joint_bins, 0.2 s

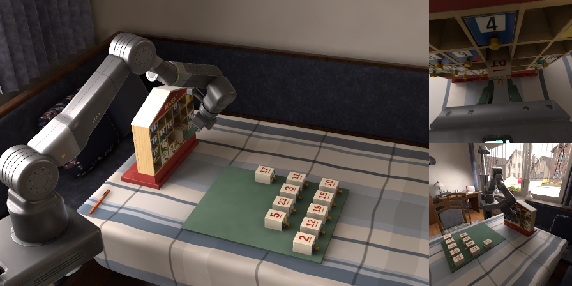R joints 0 68 45 34 82 -119, 697 68 125, -20 55 -81, 94 34 0, 29. Torso joints 499. Base. Camera -463 -1225 1134, 60 61 -52, 69 -72 -5

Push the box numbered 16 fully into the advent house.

128 128 128 128 128 128 57 128 128 128 128
